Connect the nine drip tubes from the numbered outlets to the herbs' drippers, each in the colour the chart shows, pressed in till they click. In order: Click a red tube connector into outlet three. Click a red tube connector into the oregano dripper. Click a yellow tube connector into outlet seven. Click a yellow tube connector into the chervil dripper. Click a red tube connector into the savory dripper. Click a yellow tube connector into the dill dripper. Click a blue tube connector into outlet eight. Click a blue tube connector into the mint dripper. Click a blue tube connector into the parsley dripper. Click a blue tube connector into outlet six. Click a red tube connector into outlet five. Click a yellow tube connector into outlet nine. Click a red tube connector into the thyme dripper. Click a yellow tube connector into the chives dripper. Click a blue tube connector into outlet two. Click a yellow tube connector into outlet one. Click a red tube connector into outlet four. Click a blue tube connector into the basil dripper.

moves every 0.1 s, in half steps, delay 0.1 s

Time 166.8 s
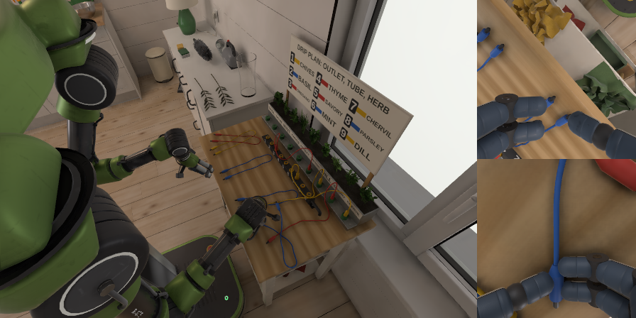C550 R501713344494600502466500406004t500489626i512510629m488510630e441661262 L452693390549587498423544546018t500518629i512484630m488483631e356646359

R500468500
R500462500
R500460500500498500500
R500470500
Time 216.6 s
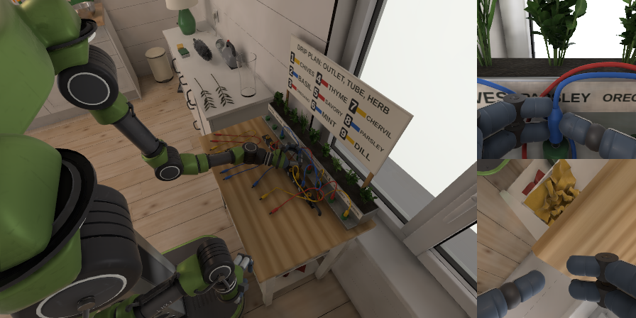C550 R493693293532587537519455587018t500482629i512517630m488517631e404645247 L555697417591513538537509408005t500510626i512489630m488489630e422660381

L497516499
L498516501
L497520499
L497524499
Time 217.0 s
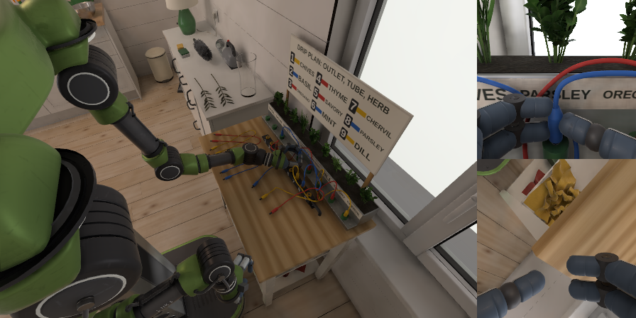C550 R493693293532587537519455587018t500482629i512517630m488517631e404645247 L555698417591513538537509408005t500510626i512489630m488489630e423660381

hold
hold
hold
hold
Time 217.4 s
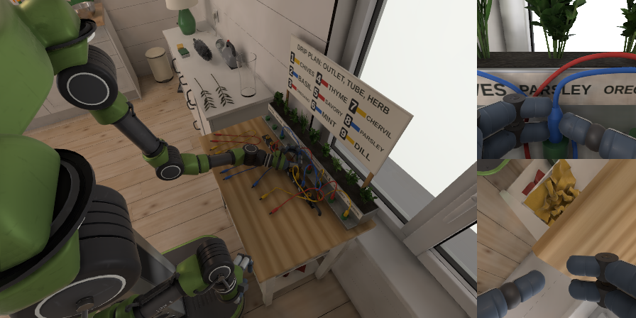C550 R493693293532587537519455587018t500482629i512517630m488517631e404645247 L555699417591513538537509408005t500510626i512489630m488489630e423660381

L497506499
L498498501500500500500t500487492
Lt500491495i500509495m500509494
L498498501t500500501i500500498m500501498
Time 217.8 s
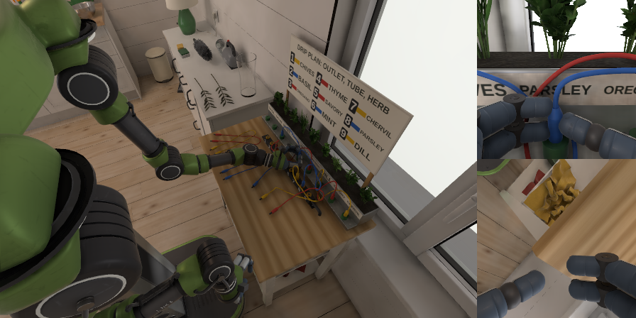C550 R493693293532587537519455587018t500482629i512517630m488517631e404645247 L555699417591513538537509408005t500511626i512489630m488489630e423660381

Lt500507503i500495500m500495500
Lt500508503i500494500m500494500
Lt500507503i500495501
Lt500503501
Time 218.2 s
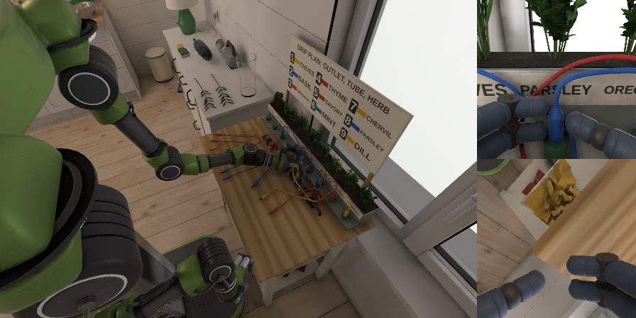C550 R493693293532587537519455587018t500482629i512517630m488517631e404645247 L555699417591513538537509408016t500517629i512484630m488484630e423660381

L491496496i500499500
L483496493t500499500
L473494487
L467492486t500496500i500504500m500504500
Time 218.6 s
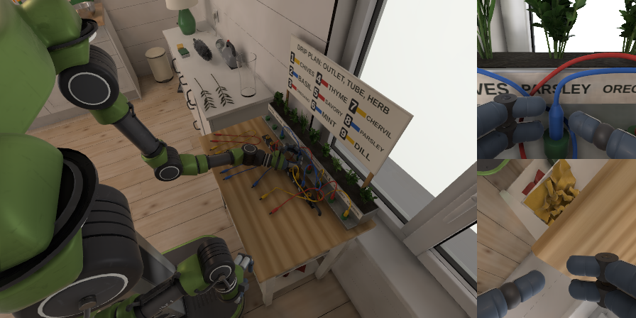C550 R493693293532587537519455587018t500482629i512517630m488517631e404645247 L554699417591513538537509408019t500518630i512483630m488483630e422660380

L465490485t500495500i500505500m500505500
L466486486t500495500
L467480488t500495500i500505500m500505500
L469474489t500495500i500505500m500505500
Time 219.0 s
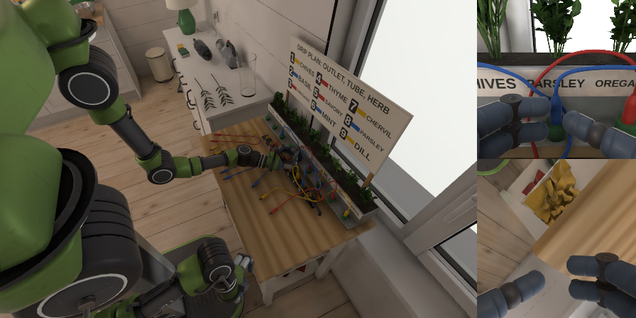C550 R493693293532587537519455587018t500482629i512517630m488517631e404645247 L547697414591513538537509408008t500512630i512488630m488488630e414661377

L474464489496504502500t500495500i500505500m500505500
L474454489490508507500t500495500i500505500m500505500
L459430483483514518500t500495500i500505500m500505500
L437416475477516533500t500495500i500505500m500505500
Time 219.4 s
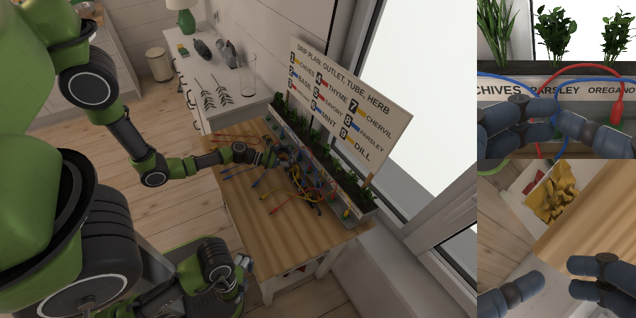C550 R493693293532587537519455587018t500482629i512517630m488517631e404645247 L543691412592517535534507406000t500507630i512493630m488493631e410662375

L412420465477510551500t500495500i500505500m500505500
L395440456479502563500t500500499i500501500m500501500
L391466452482492573500
L397486451481486576500t500500499
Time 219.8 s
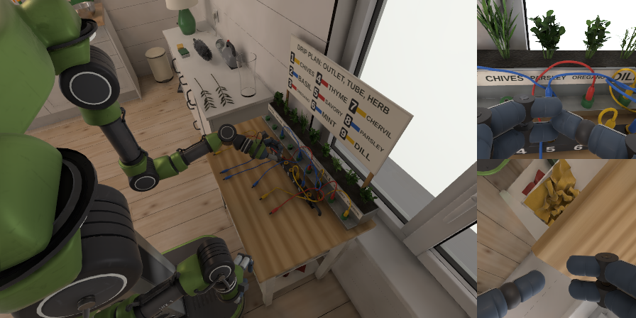C550 R493693293532587537519455587018t500482629i512517630m488517631e404645247 L529679406585546526528503404000t500505630i512496631m488496631e401661371

L411504452473478569500t500499499i500501499m500501499
L426518455462472561500t500498499
L443530456456466557500
L453536459453464557500
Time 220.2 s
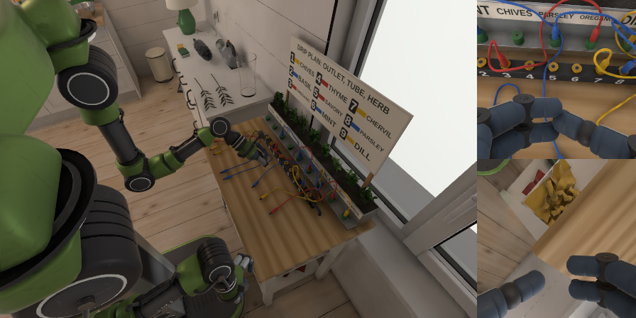C550 R493693293532587537519455587018t500482629i512517630m488517631e404645247 L513681398557579524539500408000t500506630i512496631m488496631e398661370

L461540460455462556500t500502500i500498500m500498500
L466544461457462556500t500508500i500492500m500492500
L471544466461464555500t500512500i500488500m500488500
L475540470467466554500
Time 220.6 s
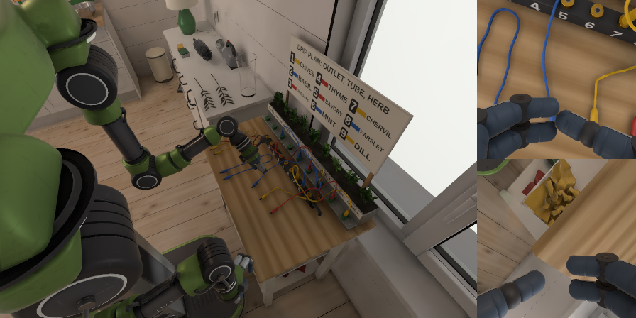C550 R493693293532587537519455587018t500482629i512517630m488517631e404645247 L506688391524597509559493420002t500510630i512492631m488491631e404662373

L479540477474470545500
L486538482482478534500i500497500
L490528489488486520500
hold
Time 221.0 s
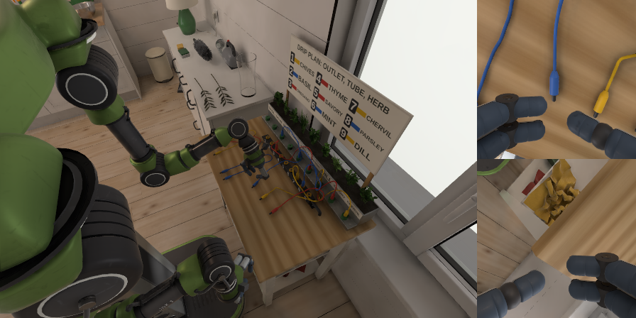C550 R493693293532587537519455587018t500482629i512517630m488517631e404645247 L502695387498600497573499431017t500518630i512483631m488484631e411662375

hold
hold
hold
L504522507500498500500
L507544514500496500500
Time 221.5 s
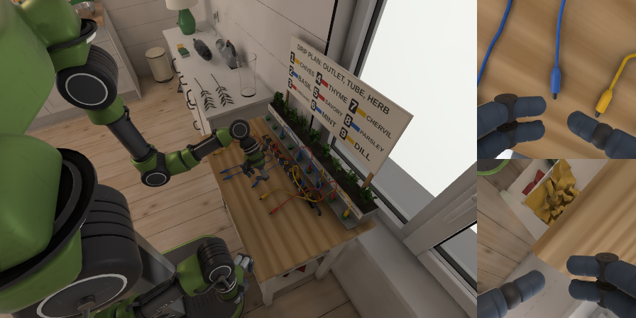C550 R493693293532587537519455587018t500482629i512517630m488517631e404645247 L502696386496600495574500433018t500518630i512483631m488483631e412662375

L508560516500494500500
L507560512
L502554508502496499500
L499548503
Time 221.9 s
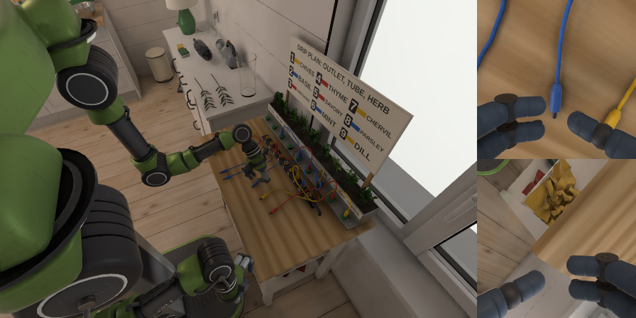C550 R493693293532587537519455587018t500482629i512517630m488517631e404645247 L503705389495600494576500435018t500518630i512483631m488483631e412662376

L498540501
L497532499500500500500
L498520501
L500510500
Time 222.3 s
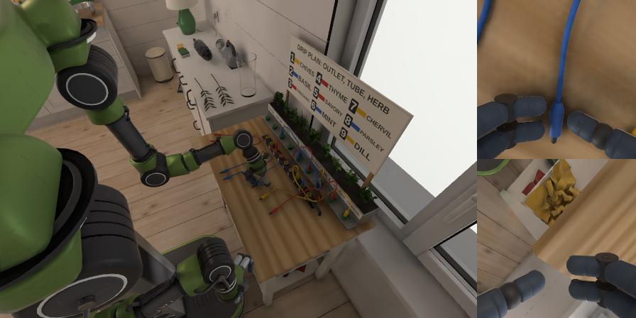C550 R493693293532587537519455587018t500482629i512517630m488517631e404645247 L503712389495600495576500435018t500518630i512483631m488483631e411662375

hold
Lt500497501i500504500m500504500
Lt500496501i500505500m500505500
Li500505500m500505500
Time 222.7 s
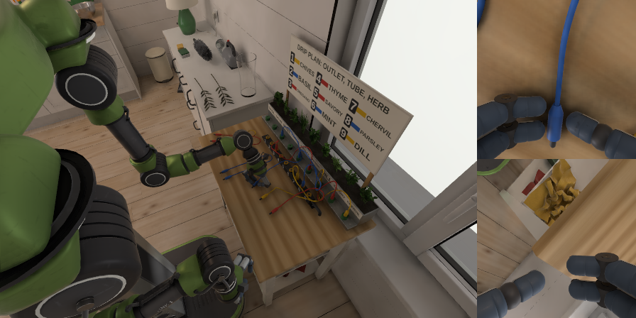C550 R493693293532587537519455587018t500482629i512517630m488517631e404645247 L504713389496600495576500435015t500516629i512484630m488484631e411662375

Lt500496501i500505500m500505500
Lt500501501i500505500m500501500
Lt500501501i500500499m500501499
Lt500494496i500504497m500506496
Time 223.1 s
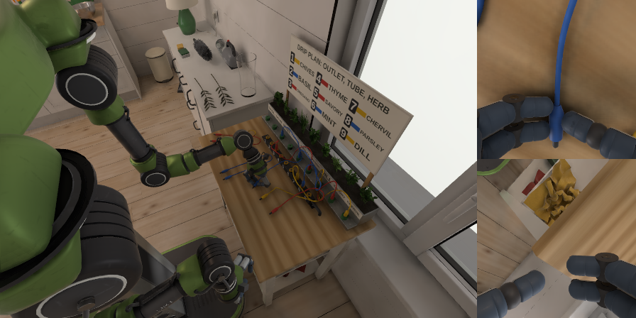C550 R493693293532587537519455587018t500482629i512517630m488517631e404645247 L504713389496600495576500435008t500513629i512489631m488488632e411662375

Lt500487492i500508495m500511494
Lt500483488i500512493m500514492
L497504499t500485490i500512493
hold
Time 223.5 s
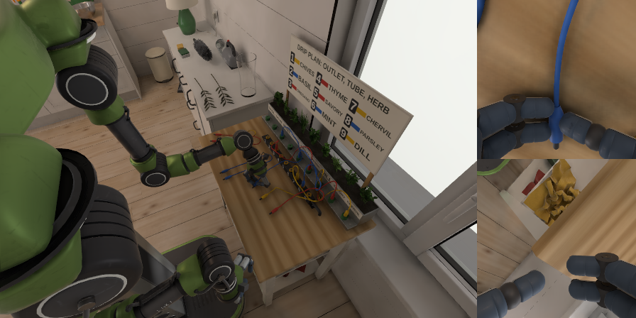C550 R493693293532587537519455587018t500482629i512517630m488517631e404645247 L504713389496600495576500435004t500510626i512489629m488489630e411662375

L497504499
L497502499
L497496499
L497486499
L498476501
L498466501
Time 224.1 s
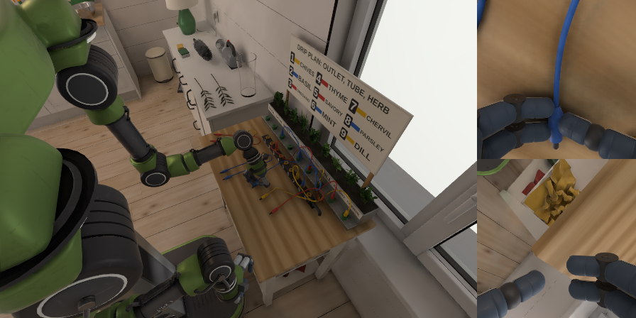C550 R493693293532587537519455587018t500482629i512517630m488517631e404645247 L503712389495600495576500435004t500510626i512489629m488489630e411662375

L498462501
L499460498
L500470500
hold
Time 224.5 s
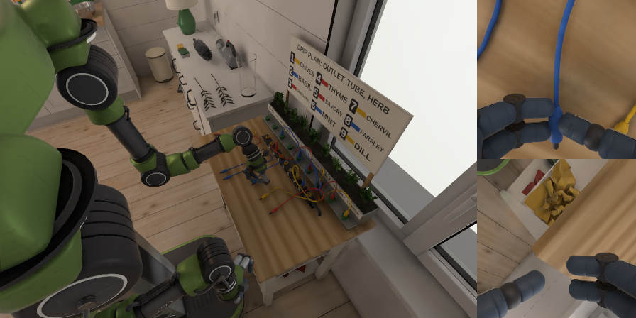C550 R493693293532587537519455587018t500482629i512517630m488517631e404645247 L503707389496600495576500435004t500510626i512489629m488489630e411662376

hold
hold
hold
L499466498
L499434498501504497500
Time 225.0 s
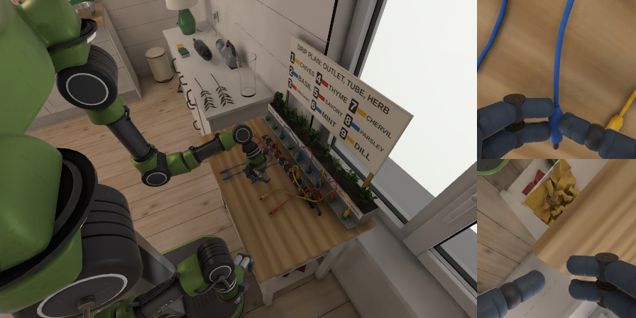C550 R493693293532587537519455587018t500482629i512517630m488517631e404645247 L503705389495600495576500435004t500510626i512489629m488489630e412662376

L500410500509520484500
L504408500520538469500
L520412503526554459500
L539418509528562455500
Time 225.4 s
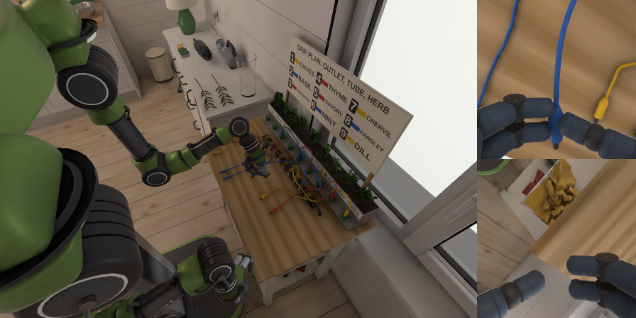C550 R493693293532587537519455587018t500482629i512517630m488517631e404645247 L504693389503600500570498428004t500510626i512489629m488489630e411662376

L566430517529566457500
L585444523530566459500
L596460528529562457500
L596472528525554453500
